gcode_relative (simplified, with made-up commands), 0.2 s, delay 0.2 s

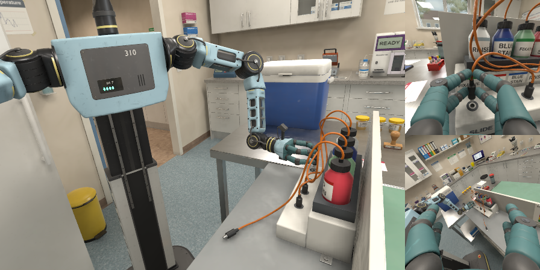R 508 -199 567, 7 95 -29, 89 -19 -41, 112, tips 19 -66 131, 19 66 131, -19 66 131, -19 -66 131. L 448 494 101, 97 22 0, 22 -97 0, 0, tips 18 8 131, 19 -8 131, -19 -13 130, -19 11 130. Base. Camera 875 -164 491, -81 45 -37, 52 85 -10

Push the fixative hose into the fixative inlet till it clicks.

T2 G91 G1 X1.0 Y-0.5 Z-5.7
